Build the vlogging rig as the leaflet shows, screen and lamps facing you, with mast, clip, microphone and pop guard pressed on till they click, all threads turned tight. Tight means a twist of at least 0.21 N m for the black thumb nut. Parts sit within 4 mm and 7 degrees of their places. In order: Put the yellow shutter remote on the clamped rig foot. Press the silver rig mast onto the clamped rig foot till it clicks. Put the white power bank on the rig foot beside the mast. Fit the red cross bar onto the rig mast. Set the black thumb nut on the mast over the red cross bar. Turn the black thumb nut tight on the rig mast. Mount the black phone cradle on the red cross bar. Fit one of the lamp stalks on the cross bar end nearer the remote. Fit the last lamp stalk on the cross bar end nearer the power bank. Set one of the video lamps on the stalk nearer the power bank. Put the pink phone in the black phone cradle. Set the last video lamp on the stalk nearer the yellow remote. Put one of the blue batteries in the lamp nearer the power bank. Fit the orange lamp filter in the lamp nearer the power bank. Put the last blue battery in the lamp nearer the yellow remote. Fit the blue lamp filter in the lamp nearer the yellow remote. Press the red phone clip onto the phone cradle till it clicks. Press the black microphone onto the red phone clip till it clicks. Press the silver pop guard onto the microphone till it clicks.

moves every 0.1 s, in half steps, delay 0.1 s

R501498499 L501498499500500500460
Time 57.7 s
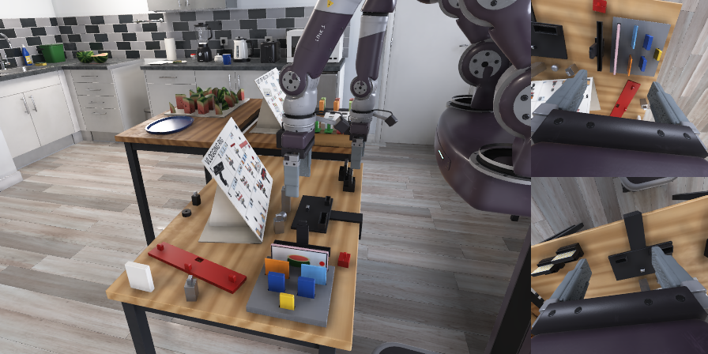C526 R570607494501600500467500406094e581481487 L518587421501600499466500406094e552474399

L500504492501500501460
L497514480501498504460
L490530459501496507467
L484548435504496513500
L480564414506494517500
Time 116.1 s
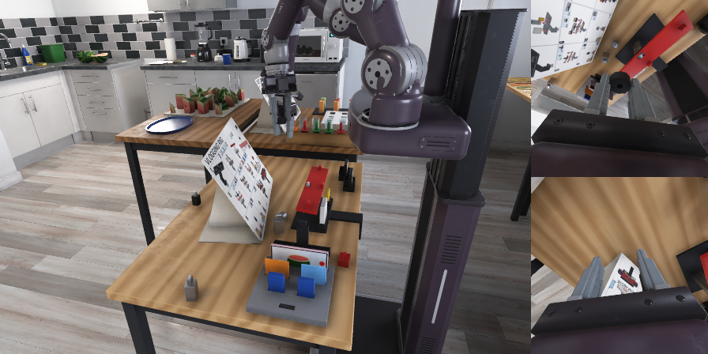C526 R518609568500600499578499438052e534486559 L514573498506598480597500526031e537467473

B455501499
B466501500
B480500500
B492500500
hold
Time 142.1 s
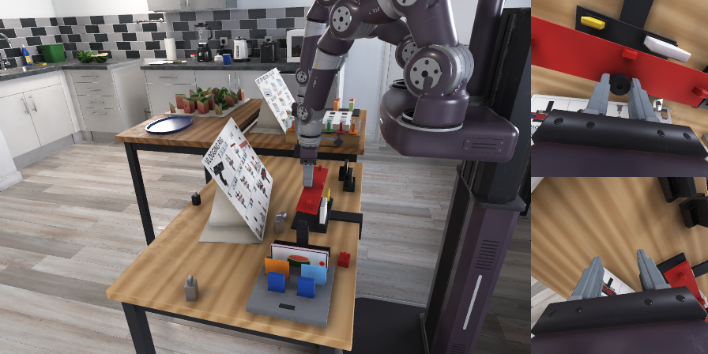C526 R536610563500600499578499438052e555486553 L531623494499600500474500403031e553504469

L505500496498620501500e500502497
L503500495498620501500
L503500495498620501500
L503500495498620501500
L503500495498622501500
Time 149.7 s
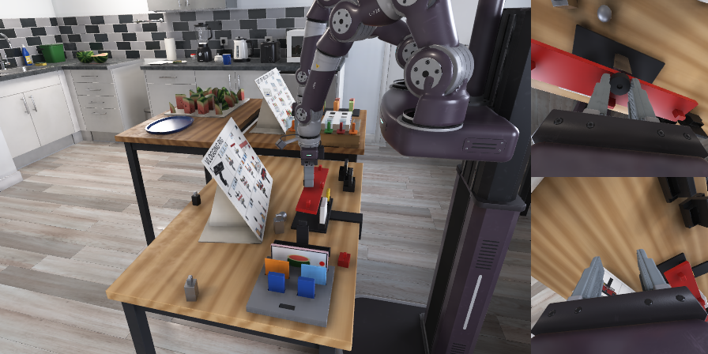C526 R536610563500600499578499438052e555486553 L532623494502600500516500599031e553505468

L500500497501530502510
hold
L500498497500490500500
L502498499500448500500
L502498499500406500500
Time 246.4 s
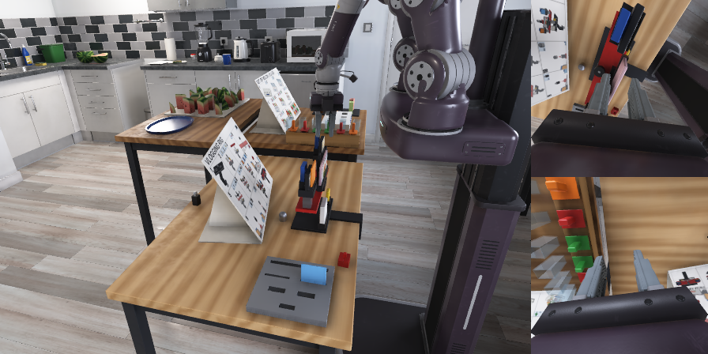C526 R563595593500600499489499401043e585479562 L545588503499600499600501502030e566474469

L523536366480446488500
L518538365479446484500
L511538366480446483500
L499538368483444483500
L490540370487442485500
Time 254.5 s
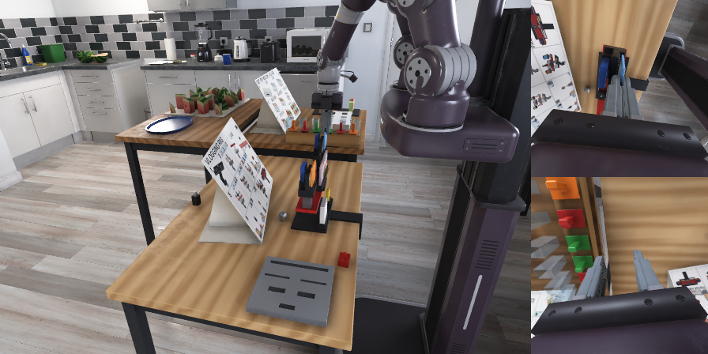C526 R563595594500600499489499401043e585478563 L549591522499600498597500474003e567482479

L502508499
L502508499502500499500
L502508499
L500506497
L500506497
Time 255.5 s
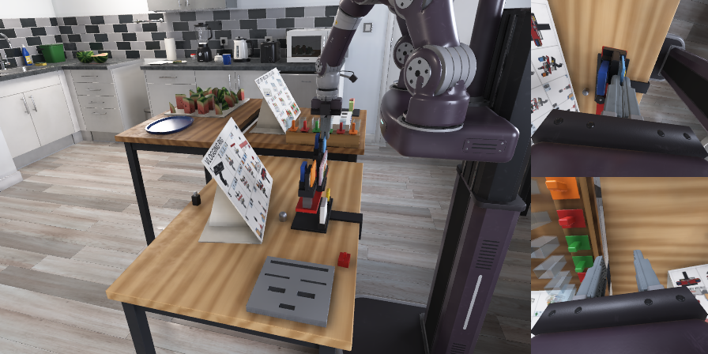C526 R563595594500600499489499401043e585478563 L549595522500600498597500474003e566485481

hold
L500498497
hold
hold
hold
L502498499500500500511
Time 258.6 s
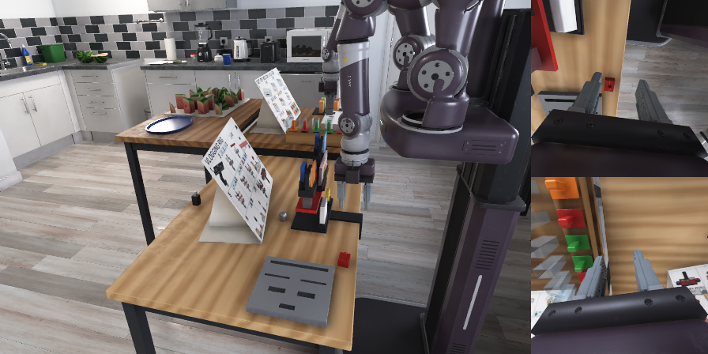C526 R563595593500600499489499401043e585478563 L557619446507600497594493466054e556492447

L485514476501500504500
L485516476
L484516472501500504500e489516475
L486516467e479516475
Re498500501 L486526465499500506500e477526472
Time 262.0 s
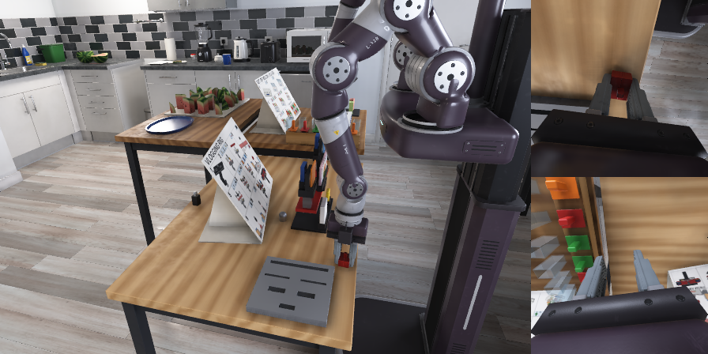C526 R563595593500600499489499401043e584477565 L549651430500600499594500466027e536525430

L502430499
L502400499
L501380502501500494500
L503378503499500490500
L504412505498502488500
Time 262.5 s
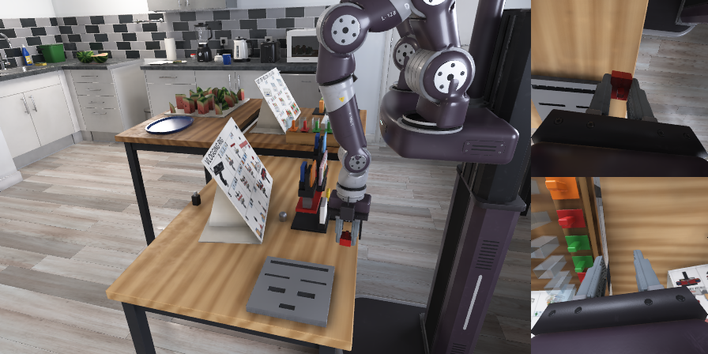C526 R563595593500600499489499401043e584477565 L549630430500600500594499466027e540504430

L504452507498504486500
L503476510499506483500
L503478510499508483500
L501478510499508483500
L502476509499506483500
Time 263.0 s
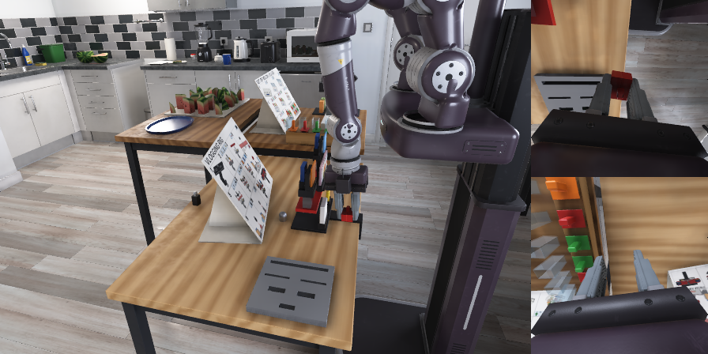C526 R563595593500600499489499401043e584477564 L550616432513599498592487462027e539490433

L502476509498506486500
L502476512500506484500
L502478514500506484500
L502476522503526487500
Re500500500 L498470538509564492500e526470556
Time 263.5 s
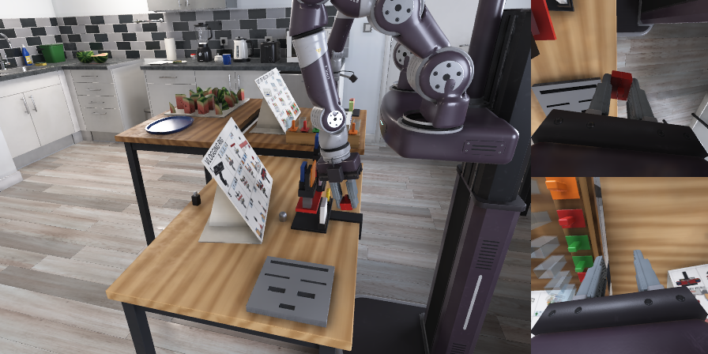C526 R563595593500600499489499401043e584477564 L550610436527596496586474457027e525486439

L491466555516590494500
L492472559515600493500
L488472560517600496500
L486480561522600498500
L486480561523600499500
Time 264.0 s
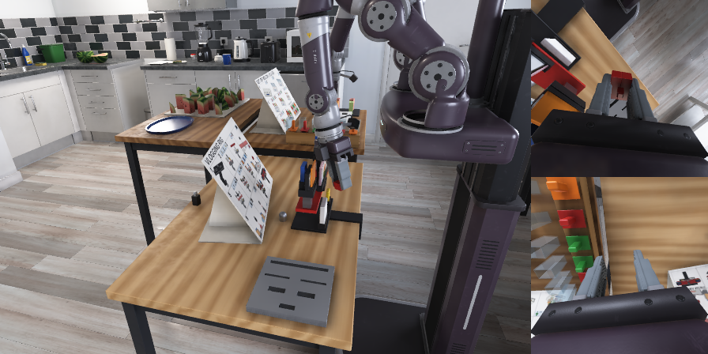C526 R564595594500600499489499401043e584477564 L548603449525596486531478408027e534478456

L486480561523600499500
L487478563523600499500
L487478566521600500500
L488478567520600502500
L488480567520602502500
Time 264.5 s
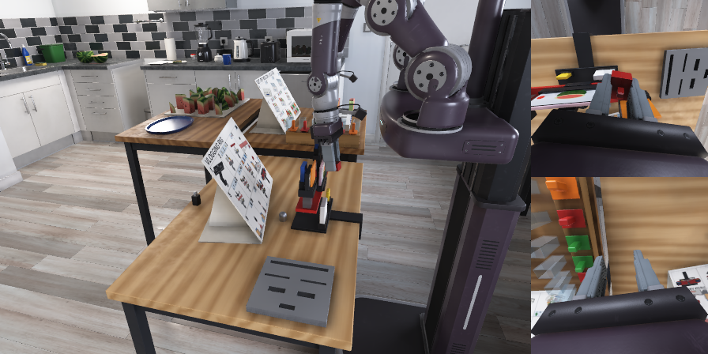C526 R563595594500600499489499401043e584477564 L545597467514598487444497417027e546472465

L488478567518602503500
L489478564517602504500
L489480561514596504500
L492484556511588504500
L493494542509564505500
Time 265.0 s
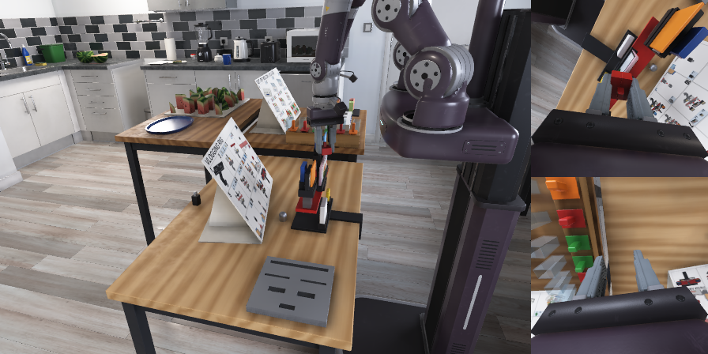C526 R563595594500600499489499401043e584477564 L542592485503600495400503495027e555469469

L496508524508534504500
L499514508504512502500
L500510500
L500504500
hold
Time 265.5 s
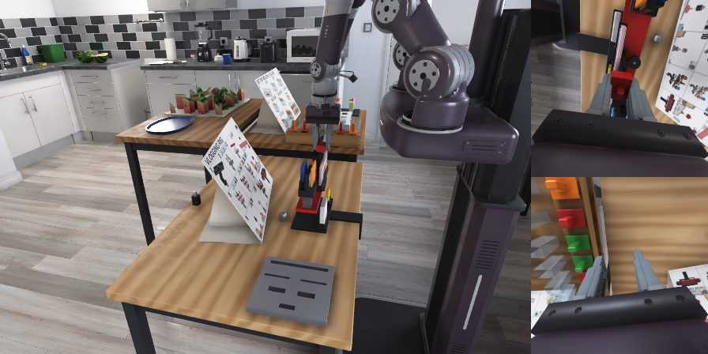C526 R563595594500600499489499401043e584477564 L541593491500600499403500526027e556471472

hold
hold
L503500497503502500500
L505500496
L505502496503500500500
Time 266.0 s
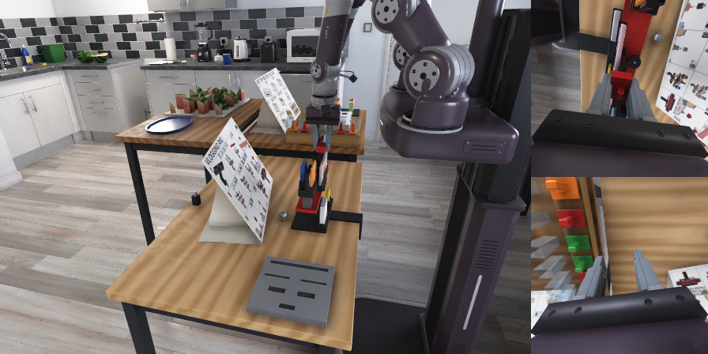C526 R563595594500600499489499401043e584477564 L541594491500600500403500526027e556471472

L503506497
L502508499501500502500
L502510499
L500510497
L500508497
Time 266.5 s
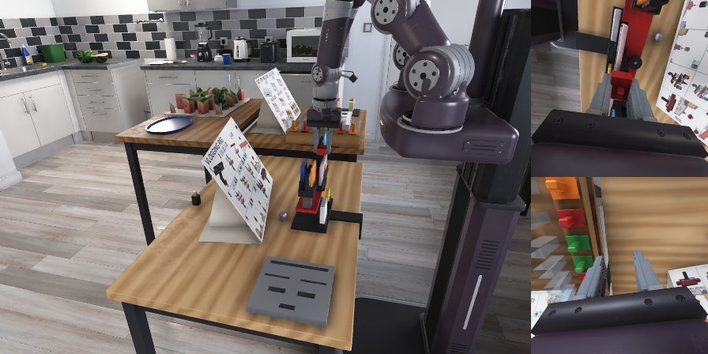C526 R563595594500600499489499401043e584477564 L542596491500600501403499526027e555472473

L502508496
L503510497
L502510499
L502508499
L500508497
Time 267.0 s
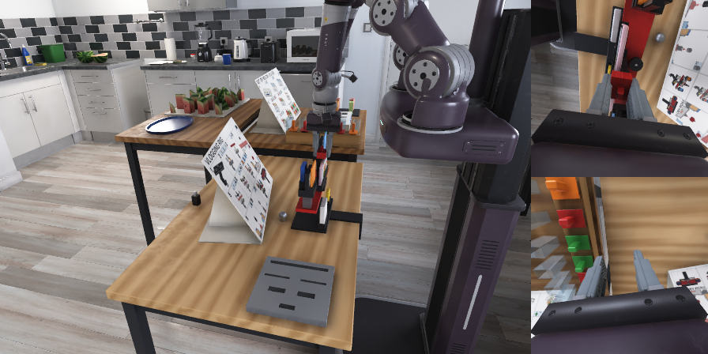C526 R563595594500600499489499401043e584477564 L542599491499600501403499526027e554474475

L502508496
L503510497
L502514496
L502518496
L502522496
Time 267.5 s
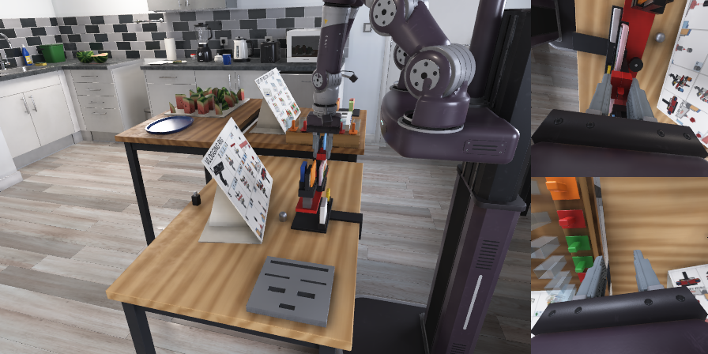C526 R564595593500600499489499401043e583477565 L541600491499600502403498526027e553475475

L502524496
L499500498
L500500497
hold
hold
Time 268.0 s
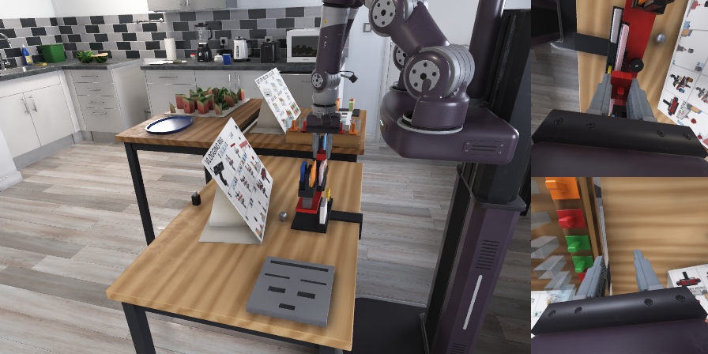C526 R563595594500600499489499401043e584477564 L542600491500600501403500526027e553476475

hold
hold
hold
hold
hold
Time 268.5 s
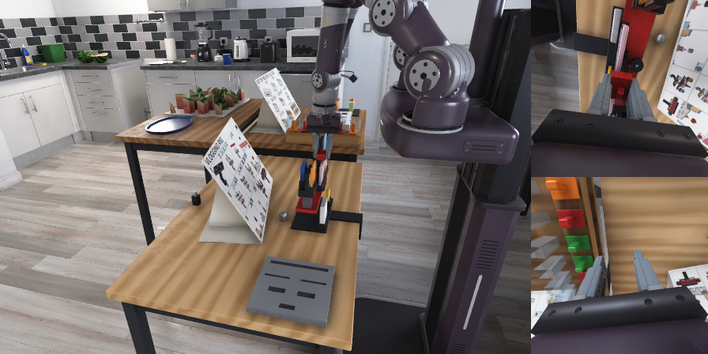C526 R563595594500600499489499401043e584477564 L542600491500600501403500526027e553475475

hold
L502500499501500502525
hold
L500500497500500500500
hold
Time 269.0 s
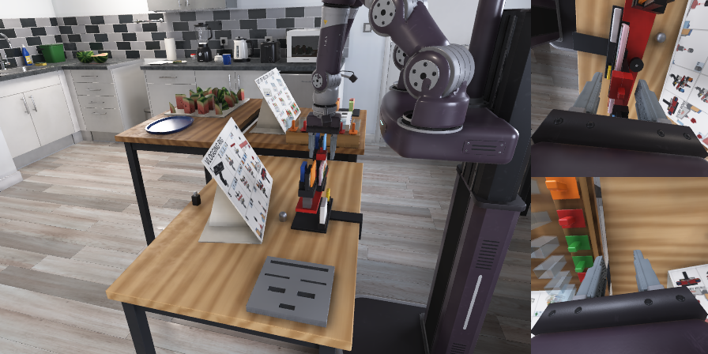C526 R563595594500600499489499401043e584477564 L542600492500600501403499526052e553476475

L502494496
L503480497
L500462497
L492438496
L476424494500502500500
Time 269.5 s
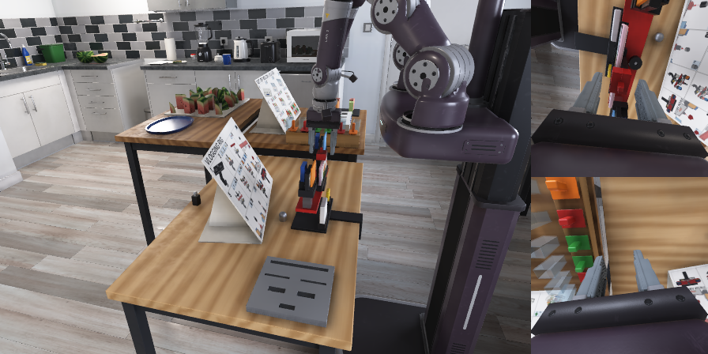C526 R563595594500600499489499401043e584477564 L541595491500600501403500526052e555473473

L442430486500504500500
L407446479500506500500
L385466471497508500500
L375482472497508500496
L373492470498508501500
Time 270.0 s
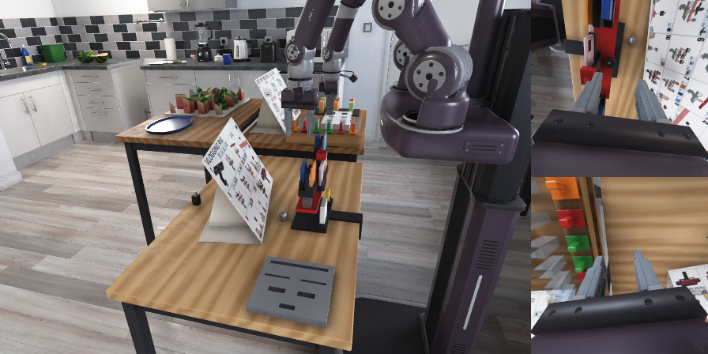C526 R563595593500600499489499401043e584477564 L520580487500600501405500531052e553466461

L375492469498508501500
L383494470498508501500
L401496476498508501500
L428496482
L456496488500504503500
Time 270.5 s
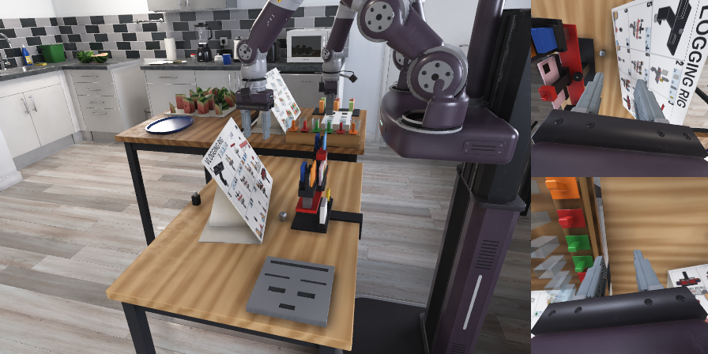C526 R563595593500600499489499401043e584477564 L491579482502600500407502538048e537475457

L482498494
L496500495500500503500
hold
hold
B501500500
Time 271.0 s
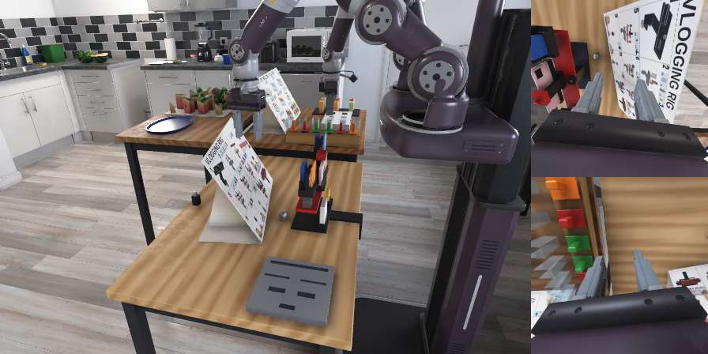C526 R563595594500600499489499401043e584477564 L487579481500600500408500538048e535477456

L502498499 B508498500
B519494500
B532490499
B542488499
B550486499
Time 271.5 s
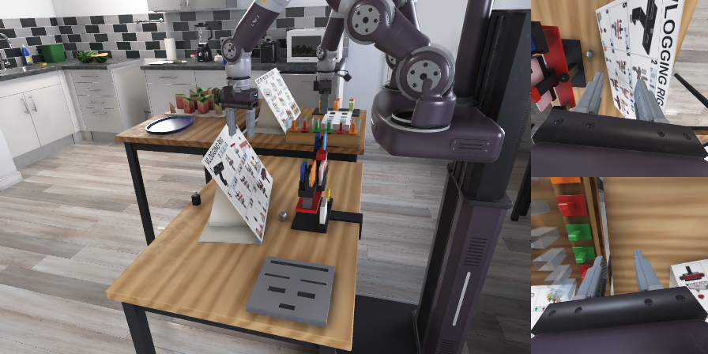C526 R556594598499600500489499401043e577477569 L480578486500600500408500538048e528477460

B556484499
B559482499
B560482499
B558483499
B553485499
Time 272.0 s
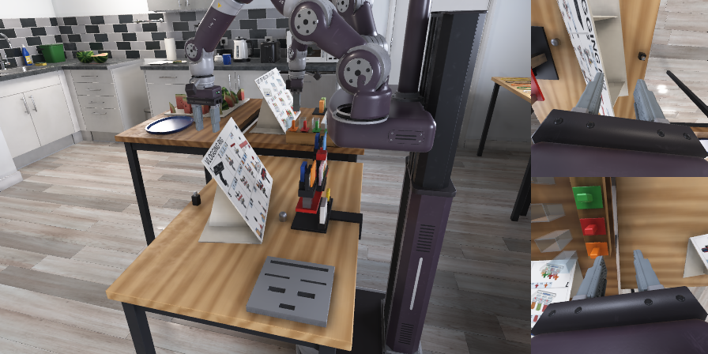C526 R529595615500600499488499401043e552477584 L452579503500600500408500539048e502477476

B545487499
B535489499
B524493500
B512496500
hold
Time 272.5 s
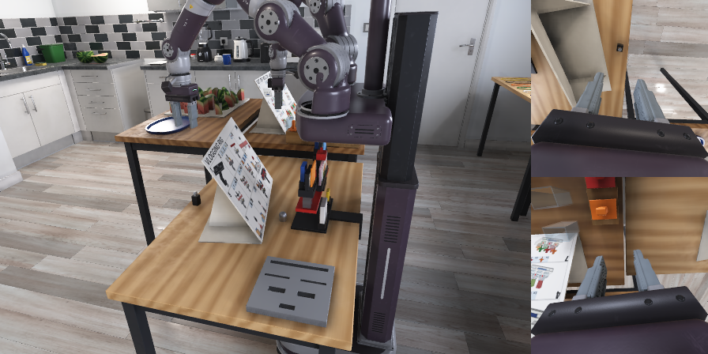C526 R512595626500600499488499401043e533477596 L435579514500600499408501539048e484477488

hold
hold
hold
hold
hold
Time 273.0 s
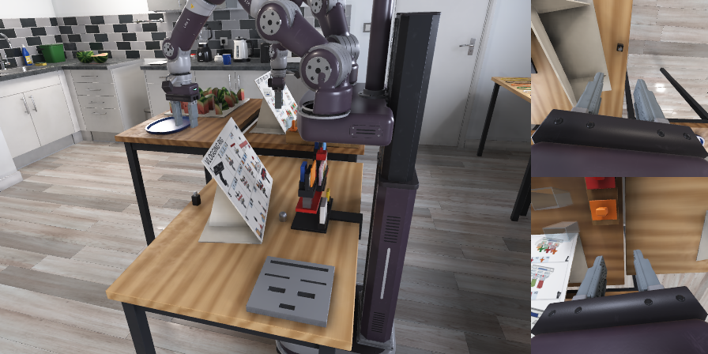C526 R512595626500600499488499401043e532477597 L435579514500600500408500539048e483477489

hold
hold
L502512496
L499530496
L497560497
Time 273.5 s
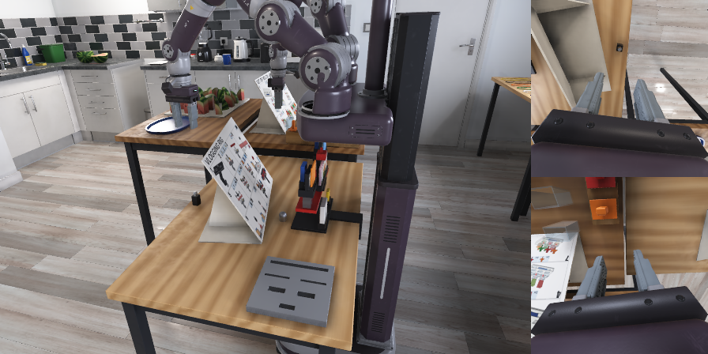C526 R512595626500600499488499401043e532477597 L435581514500600500408500539048e482478489

L497586497
L500606497
L502618496
L502622496
L502622496
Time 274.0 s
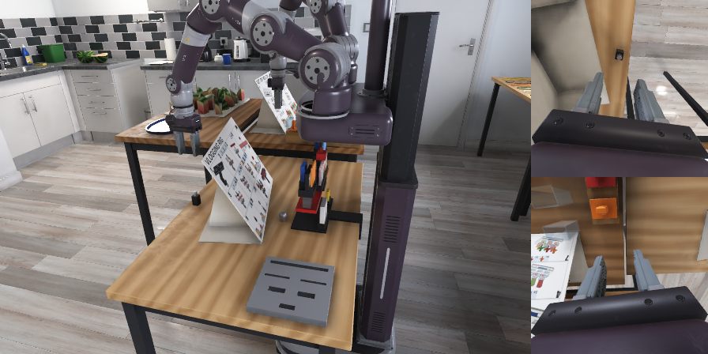C526 R512595626500600499488499401043e532477597 L434607514501600499408501539048e473492493

L503614497
L502600499
L502574499
L502544499
L502520499
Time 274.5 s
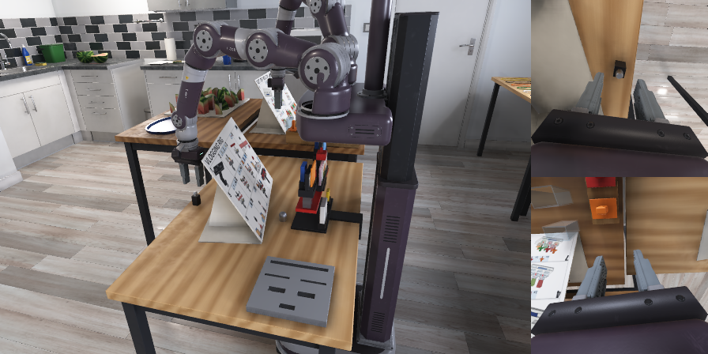C526 R512595626500600499488499401043e532477597 L434632514501600499408501539048e466514497

hold
hold
hold
L502514499
L503532500500500497500
L503550500
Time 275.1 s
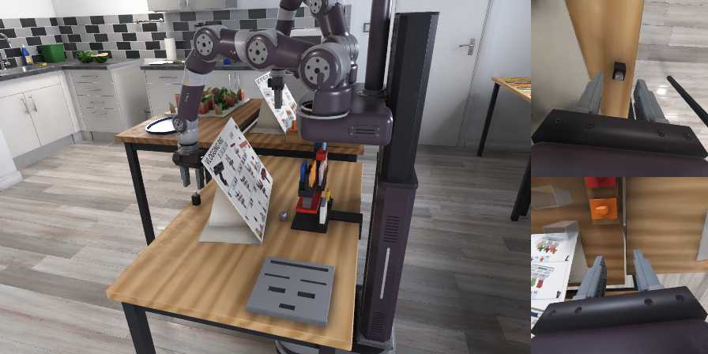C526 R512595626500600499488499401043e532477597 L434635514500600500408500539048e466517497

L503558500
L502552499
L502534499
L502514499
hold
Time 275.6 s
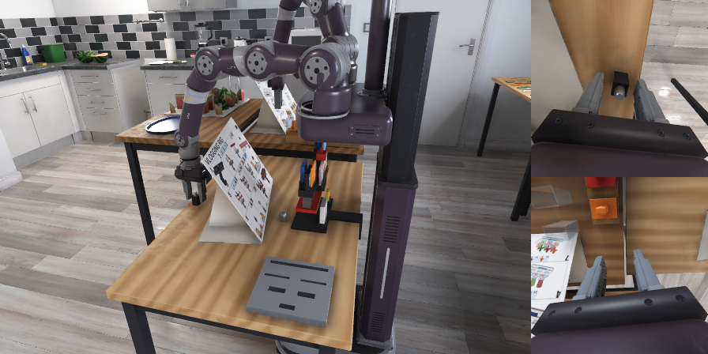C526 R512595626500600499488499401043e532477597 L435647514502600500408502539048e465530497

hold
L500498497501500502460
L500498497501500502460
L500498497500500500470
hold
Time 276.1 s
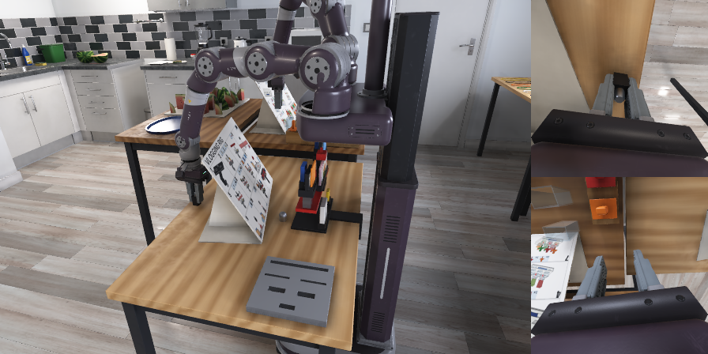C526 R512595626500600499488499401043e532477597 L435648514501600500408501539021e465530497

hold
L502498499
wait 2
L502484499
L502464499
L502432499
